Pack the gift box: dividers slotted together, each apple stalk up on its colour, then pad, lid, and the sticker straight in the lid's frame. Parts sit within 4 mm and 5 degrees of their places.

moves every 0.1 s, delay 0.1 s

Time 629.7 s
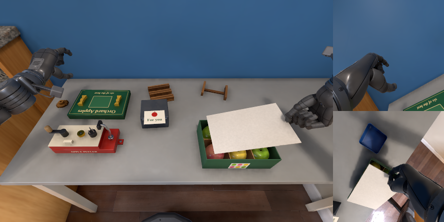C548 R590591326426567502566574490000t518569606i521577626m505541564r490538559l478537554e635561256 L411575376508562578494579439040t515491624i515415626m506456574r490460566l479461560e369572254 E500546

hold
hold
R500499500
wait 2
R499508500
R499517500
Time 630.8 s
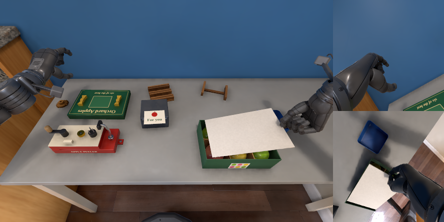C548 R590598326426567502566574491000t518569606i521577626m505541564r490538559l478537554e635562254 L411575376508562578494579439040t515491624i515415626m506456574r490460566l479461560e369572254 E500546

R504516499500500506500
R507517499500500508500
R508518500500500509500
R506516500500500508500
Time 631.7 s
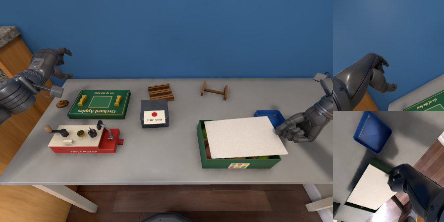C548 R593609326416555502555583491000t518569606i521577626m505541564r490538559l478537554e636562250 L411575376508562578494579439040t515491624i515415626m506456574r490460566l479461560e369572254 E500546

Rt494481512
Rt496481512
Rt500479509
Rt501476508i500498500
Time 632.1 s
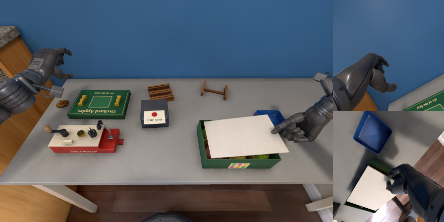C548 R593609326417555502555583491000t514551619i521569625m505541564r490538559l478537554e636562250 L411575376508562578494579439040t515491624i515415626m506456574r490460566l479461560e369572254 E500546

Rt500476506i500499500
Rt498479503l501500500
Rt498481501
Rt497481500
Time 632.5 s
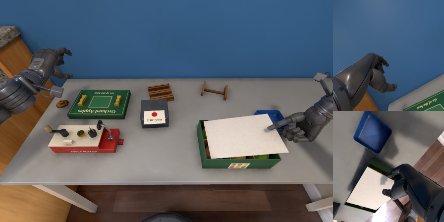C548 R593609326417555502555583491016t513523626i521568625m505541564r490538559l478537554e636562250 L411575376508562578494579439040t515491624i515415626m506456574r490460566l479461560e369572254 E500546

Rt498482499
Rt498486498
Rt499489498
hold
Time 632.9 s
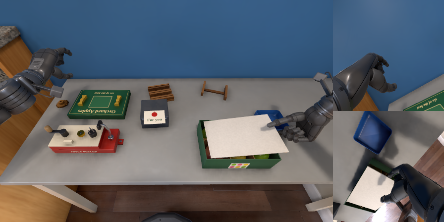C548 R593609326417555502555583491036t511503625i521568625m505541564r490538559l478537554e636562250 L411575376508562578494579439040t515491624i515415626m506456574r490460566l479461560e369572254 E500546

R500500499
R499501499501499496500
R498503499502497491500
R496505499503495485500t500499500
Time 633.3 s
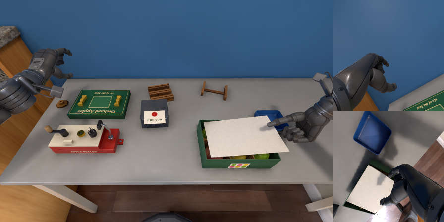C548 R593610326418558502557581492041t510498624i521568625m505541564r490538559l478537554e636562250 L411575376508562578494579439040t515491624i515415626m506456574r490460566l479461560e369572254 E500546

R496507498503495482500
R496507498503496481500
R496505499502497480500t500499500
R497503499501499480500
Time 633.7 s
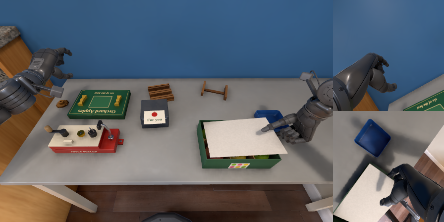C548 R592613325432573500573568499042t510497624i521568625m505541564r490538559l478537554e635564252 L411575376508562578494579439040t515491624i515415626m506456574r490460566l479461560e369572254 E500546

R496503500500500480500t499498500
R497503500500500480500t499498499
R498503500500500481500t499498499
R504502500500500485500t500497499
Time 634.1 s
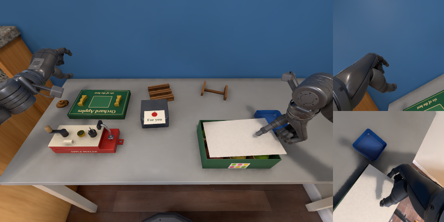C548 R592615325459591500591541500044t509495624i521568625m505541564r490538559l478537554e632568259 L411575376508562578494579439040t515491624i515415626m506456574r490460566l479461560e369572254 E500546

R510501499500500489500t500499500
R515501499500500493500t500501500
R516501499500500496500t500501500
Rt501499500
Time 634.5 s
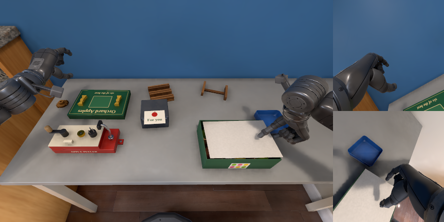C548 R596616325472596500596528500045t509494623i521568625m505541564r490538559l478537554e631569262 L411575376508562578494579439040t515491624i515415626m506456574r490460566l479461560e369572254 E500546

R504500499t503498500
Rt504498501
Rt504500501
Rt503501501
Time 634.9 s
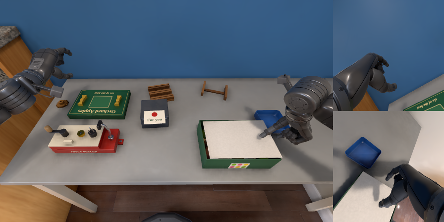C548 R598616325473596500596527500047t512492623i521568625m505541564r490538559l478537554e632569261 L411575376508562578494579439040t515491624i515415626m506456574r490460566l479461560e369572254 E500546

R496499500
R489499500t501501500
R485499500
R486500500
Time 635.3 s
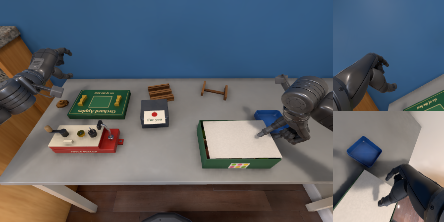C548 R596616325472596500596528500046t515493624i521568625m505541564r490538559l478537554e631569262 L411575376508562578494579439040t515491624i515415626m506456574r490460566l479461560e369572254 E500546

R489499500
R491497499e498497506
R494492499e500491505
R498486500e502487503
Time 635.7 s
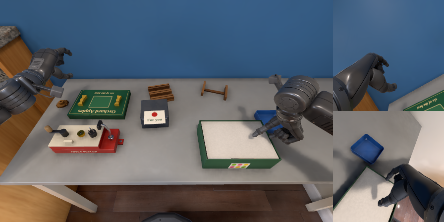C548 R591616325473596500596527500046t515493624i521568625m505541564r490538559l478537554e629571265 L411576376508562578494579439040t515491624i515415626m506456574r490460566l479461560e369572254 E500546

R501487500e502489502
R501492499
hold
hold
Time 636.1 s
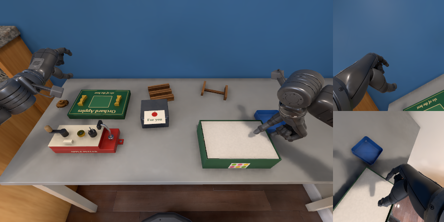C548 R591612325473596500596527500046t515493624i521568625m505541564r490538559l478537554e630566265 L411575376508562578494579439040t515491624i515415626m506456574r490460566l479461560e369572254 E500546

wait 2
Lt500503500i501496500m500500505
Lt500509501i504489501m499496524
Lt500517500i505484500m499474544
Lt500518498i506486499m500449544
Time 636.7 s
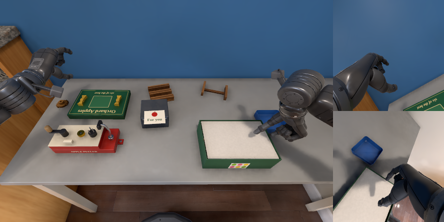C548 R591612325472596500596528500046t515493624i521568625m505541564r490538559l478537554e630566265 L411575376508562578494579439050t515497625i517407626m506456589r490460566l479461560e369572254 E500546

Li505490498m501442527
Lm501467508
Lm501482499
hold
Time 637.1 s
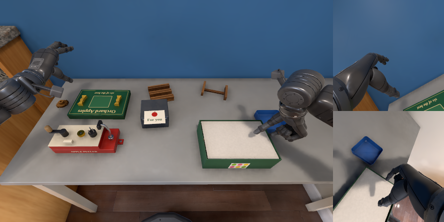C548 R591612325472596500596528500046t515493624i521568625m505541564r490538559l478537554e630566265 L411575376508562578494579439096t515512623i523395625m506400626r490460566l479461560e369572254 E500546

hold
Lm500498500
R500498502501498499500 L500501500499499499500t500490502i501506501m500506501
R500495506503495497500 L498503501498496496500t500485502i501511501m500512501
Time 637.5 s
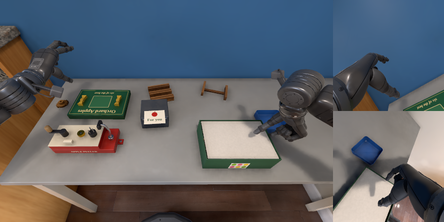C548 R591612325473596500596527500046t515493624i521568625m505541564r490538559l478537554e630566265 L411575376508562578494579439096t515512623i523395625m506394625r490460566l479461560e369572254 E500546

R499491511506491495500 L496507502496491492500t500489501i500511500m500512500
R498486516510486492500 L493511503493486487500t500496500m500510500
R498483520512482489500 L492515504492483484500t500497500i500500499m500504500
R498482523514480487500 L491517505491481482500t500499500i500499500m500501500
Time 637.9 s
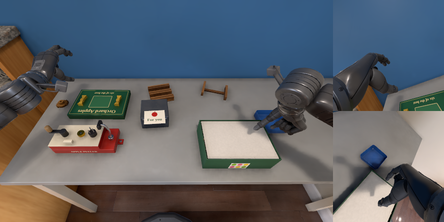C548 R591608331480598506597518517046t515493624i521568625m505541564r490538559l478537554e630566267 L409579377506566575513574434077t515499625i523408625m506408626r490460566l479461560e370575256 E500546

R498481525515479487500 L490518506490479481500t500493500i500503500m500502499r500499499l500500499
R498480525515478486500 L489518506489479481500t500501500i500501500m500501500r500499500l500500499
R499480525515478486500 L489518506489479481500t500495500i500503500m500504500
R499480525516478487500 L489517506490479481500t500501500i500501500m500501500r500500501l500500501e516511521
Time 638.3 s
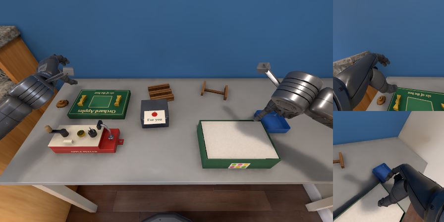C548 R591600341495597522588494547046t515493624i521568625m505541564r490538559l478537554e630565267 L404587379505575566550556434072t515496625i523409625m506409625r490460565l479461559e376582262 E500546

R499481525516478487500 L489518506490479481500i500501500
R499482524515478487500 L489517505490479481500m500499500
R499482524515478487500 L489518505489479481500m500499500
R500481524515478487500 L489518505490479481500
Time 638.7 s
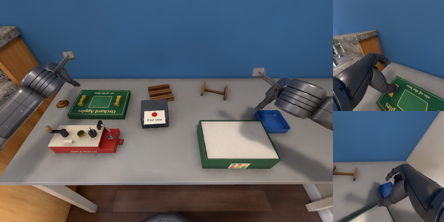C548 R590593353502591542567468567046t515493624i521568625m505541564r490538559l478537554e631563264 L400595381508582557580529447071t515496625i523410625m506410625r490460566l478461560e382586271 E500546

R500481524515478487500 L489518506490479481500
R500482524516478487500 L488518505490480481500t500501500
R501482525516478487500 L488517505490480482500
R501482525515478488500 L488518505490480482500
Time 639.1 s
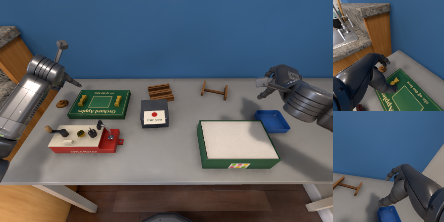C548 R590585364503579561536443574046t515493624i521568625m505541564r490538559l478537554e634562258 L395603383516586548596499471071t515496625i523410625m506410625r490460566l478461560e390589280 E500546

R501482524515479488500 L489523505490481483500
R501483522514480489500 L491533504492484486500e514499513
R501486518512483490500 L494538502495489490500
R501490513508488493500 L496536500
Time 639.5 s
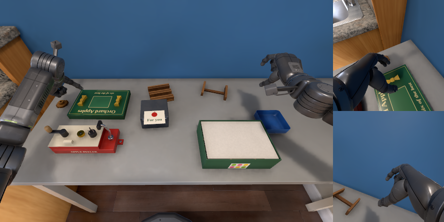C548 R590578374496566575504425566046t515493624i521568625m505541564r490538559l478537554e634561255 L392615385525587542597475496072t515497625i523410625m506410625r490460566l478461560e397588287 E500546

R500493507505492496500 L498526498
L499512498500500500500
hold
R500499499
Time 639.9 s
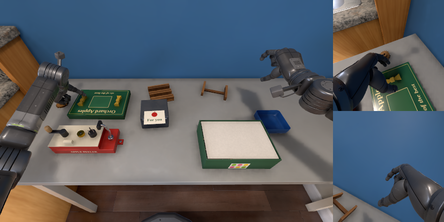C548 R590576377492562578493422562046t515493624i521568625m505541564r490538559l478537554e634562256 L391624385526587542596472499072t515497625i523410625m506410625r490460566l478461560e399591287 E500546

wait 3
L499499499
R499498499 L498499500
hold
hold
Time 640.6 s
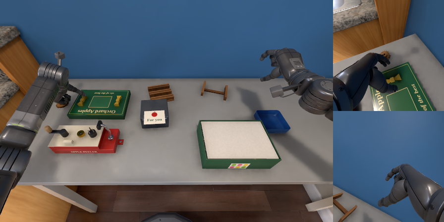C548 R590576377492562578494422562046t515493624i521568625m505541564r490538559l478537554e634562256 L391624385526587542596472499072t515497625i523410625m506410625r490460566l478461560e399591287 E500546

hold
L500508498t500497500i500505500m500505500
L500517498
L500522499t500497500i500505500m500505500
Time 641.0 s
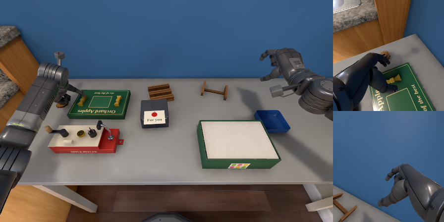C548 R590576377492562578494422562046t515493624i521568625m505541564r490538559l478537554e634562256 L391625385526587542596472499070t515496625i523411625m506411625r490460566l478461560e399591287 E500546

L500518499t500497500i500505500m500505500
L500511499t500497500i500505500m500505500
L500504499t500497500i500505500m500505500
Lt500497500i500505500m500505500
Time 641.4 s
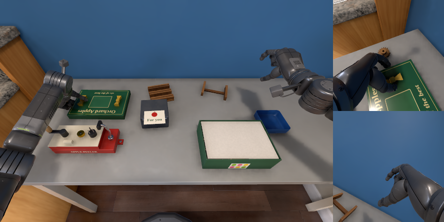C548 R590576377492562578494422562046t515493624i521568625m505541564r490538559l478537554e634562256 L391633385526587542596472499060t515492625i523418625m506418625r490460566l478461560e401594286 E500546

Lt500496500i500505500m500505500
Lt500496500i500505500m500505500
Lt500496500i500505500m500499500
Lt500501500i500505500m500499500
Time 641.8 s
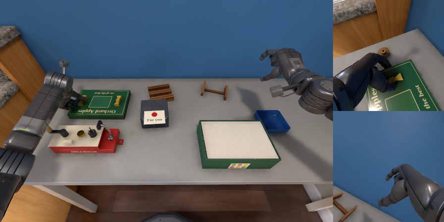C548 R590576377492562578494421562046t515493624i521568625m505541564r490538559l478537554e634562256 L391633385526587542596472499052t515490625i523424625m506422625r490460566l478461560e401594286 E500546

Lt500498500i500501500m500502500
Lt500493499i500502499m500505499r500500499l501500498
Lt501487499i500504499m500507499r500500497l501500497
Lt501487499
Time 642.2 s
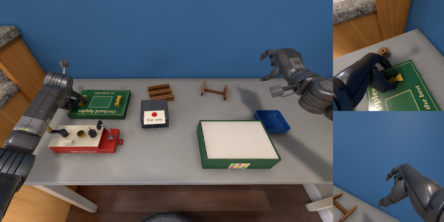C548 R590576377492562578494422562046t515493624i521568625m505541564r490538559l478537554e634562256 L391633385526587542596472499050t515490624i524425625m506423625r490460566l479461559e401594286 E500546

L499492499t500487499i499507499m500507498r500500497l501500497
L499478499r500500497
L500461500l501500497
R500498498 L500450499t502487499r500500497
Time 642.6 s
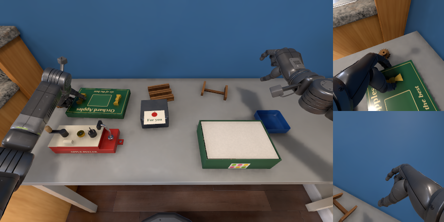C548 R590576377492562578494422562046t515493624i521568625m505541564r490538559l478537554e634562256 L391627385526587542596472499049t514489624i523426625m506424625r490460562l479461556e400593286 E500546

L500449499500500500500e494480509
L499457499r500499497l500500498e495482508
L499471499e497487506
L500487499
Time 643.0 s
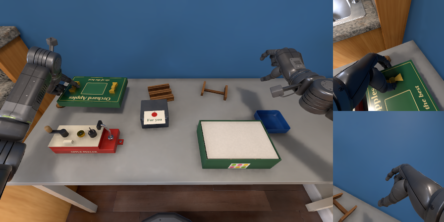C548 R590576377492562578494421562046t515493624i521568625m505541564r490538559l478537554e634562256 L391609385525587542596473499049t515489624i523426625m506424625r490460559l479461553e398586289 E500546

Lr500499498l500499499
hold
L500499499
Lr499499499l500499499
B499495500
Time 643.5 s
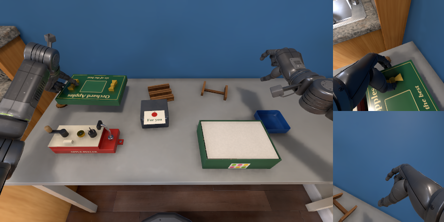C548 R590576377492562578494422562046t515493624i521568625m505541564r490538559l478537554e634562256 L391608385525587542596473499049t515489624i523426625m506424625r490458557l479460552e398585290 E500546

B498486500
B497475500
B496465500
B495456500
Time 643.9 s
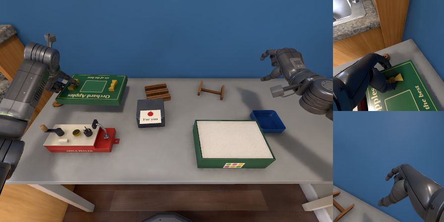C548 R591575377492562578493422562046t515493624i521568625m505541564r490538559l478537554e636562255 L392608385526587542596472499049t515489624i523426625m506424625r490458556l478459551e400585289 E500546

B494450500
B494445500
B493441500
B493439501
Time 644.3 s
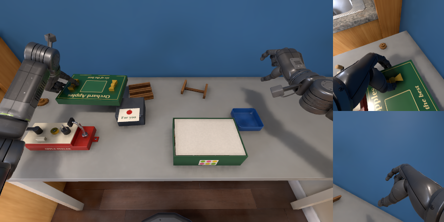C548 R590576377492562578494422562046t515493624i521568625m505541564r490538559l478537554e635562256 L391608385525587542596473499049t515489624i523426625m506424625r490458556l478459551e398585290 E500546

B493439501
B493440500
B493444499
B494447500
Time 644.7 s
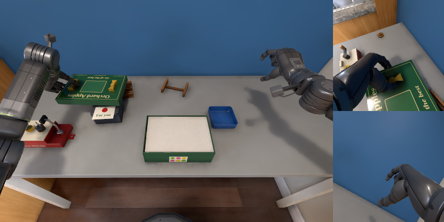C548 R590576377492562578494422562046t515493624i521568625m505541564r490538559l478537554e631562256 L391607385525587542596473499049t515489624i523426625m506424625r490458556l478459551e394585290 E500546

B495455500
B496462500
Lt503487499r500499499l500499500 B496471500
B497480501
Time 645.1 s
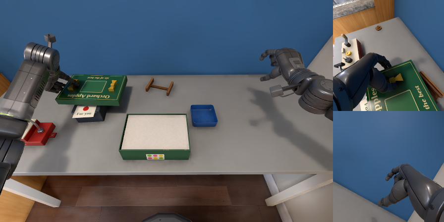C548 R589576377491562578494422562046t515493624i521568625m505541564r490538559l478537554e631562256 L390607385525587542596473499049t515489624i523426625m506424625r490458556l478459551e395585290 E500546

B499491500
hold
hold
hold
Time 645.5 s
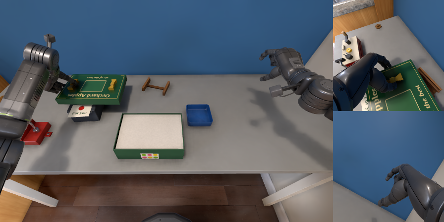C548 R589576377492562578494422562046t515493624i521568625m505541564r490538559l478537554e634562256 L390608385525587542596473499049t516489624i523426625m506424625r490457556l478458551e397585290 E500546

hold
hold
hold
hold
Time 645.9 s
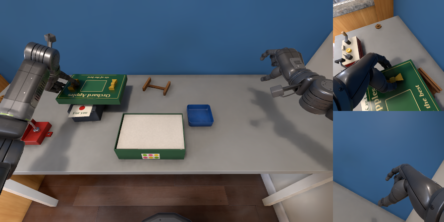C548 R590576377492562578494421562046t515493624i521568625m505541564r490538559l478537554e634562256 L391607385525587542596473499049t516489624i523426625m506424625r490457556l478458551e398585290 E500546

hold
L499499499t500487499
hold
hold
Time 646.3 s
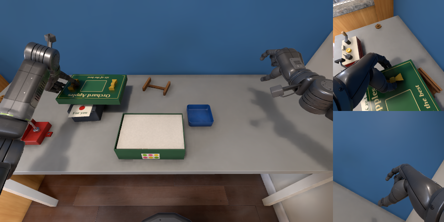C548 R590576377492562578494422562046t515493624i521568625m505541564r490538559l478537554e634562256 L391608385525587542596473499049t516489624i523426625m506424625r490457556l478458551e398585290 E500546

L504498497500503500500
L510497495500508500500
L519496491500515500500
L528494488500522500500
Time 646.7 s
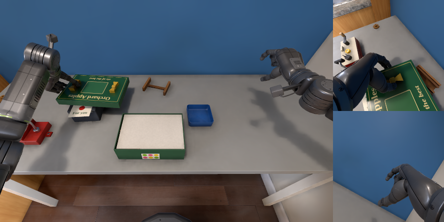C548 R590576377492562578494422562046t515493624i521568625m505541564r490538559l478537554e634562256 L394607384528587540596473492049t515489624i523426625m506424625r490457556l478458551e397585289 E500546

L534494485499527500500
L538493484499529500500
L539493484499530500500
L540492484500531500500
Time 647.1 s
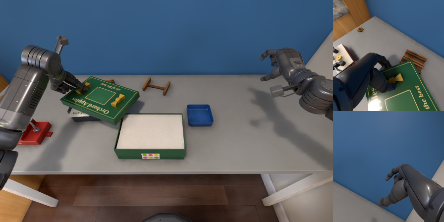C548 R590576377492562578494422562046t515493624i521568625m505541564r490538559l478537554e634562256 L408605378539588526587474458049t515489624i523426625m506424625r490457556l478458551e394588284 E500546

L540493484500531500500
L540493484499530500500e497498499
L540493484499530500500
L540492484499530500500
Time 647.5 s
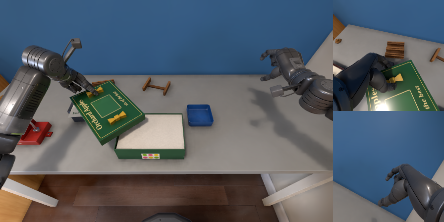C548 R590576377492562578494422562046t515493624i521568625m505541564r490538559l478537554e634562256 L425603371546589507562474426049t515489624i523426625m506424625r490457556l478458551e393589282 E500546

L541492484499530500500
L541492484499530500500
L542493484499531500500
L542493485499530500500
